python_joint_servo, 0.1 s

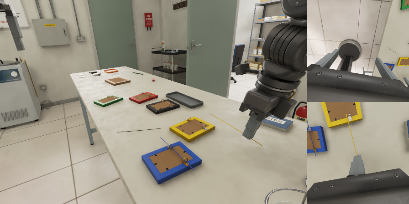R joints 92 120 -111 114 -60 -4 -112, 185 -630 62, 22 5 -97, 23 -97 0, 0. L joints 136 -17 -124 91 -39 43 -155, 448 -90 295, 0 0 -100, 0 -100 0, 110. Torso joints 794. Camera -53 -299 293, 87 -32 -37, -36 -93 -6
right.servo_j([1.604, 2.102, -1.933, 1.995, -1.055, -0.071, -1.952])
right.gripper.move(0.000)
left.servo_j([2.374, -0.296, -2.159, 1.589, -0.679, 0.745, -2.712])
left.gripper.move(0.110)
torso.move(0.794)

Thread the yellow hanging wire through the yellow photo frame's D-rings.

right.servo_j([1.572, 1.991, -1.976, 1.971, -1.091, -0.126, -1.865])
